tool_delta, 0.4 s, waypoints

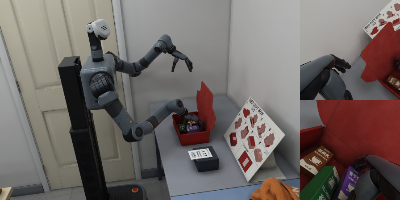R 196 944 1499, 0 100 0, 99 0 12, 79, tips 17 2 124, 28 96 125, 6 98 124, -17 91 121. L 162 621 1732, 0 100 0, -99 0 13, 96, tips 17 13 122, 29 -106 124, 6 -107 125, -18 -107 121. Base. Camera 1770, -4 43 90, 100 8 0

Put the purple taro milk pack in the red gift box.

R500500521500500499501t500499500i500501500m500502500r500502500 L500500501t500500500i500500500m500500500r500501500 B500500500
